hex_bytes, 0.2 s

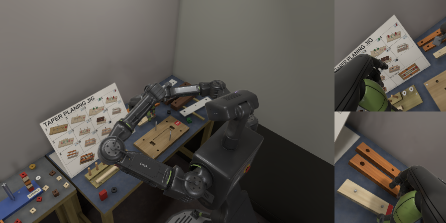R -33 1134 1203, 0 100 -1, -71 0 71, 38, tips 15 11 124, 15 83 125, 6 44 74, -10 40 67, -21 39 59. L -64 876 908, 0 100 0, 76 0 -65, 72, tips 15 12 123, 16 -105 124, 6 -44 75, -10 -40 66, -22 -39 60. Base. Camera 1204, 5 68 73, 100 -7 0

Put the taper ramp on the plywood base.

80C81288B8008008009AB800800800800800800800800800800800800800800800800800800800800800402800800800800800800800800800800800800800800800800800800
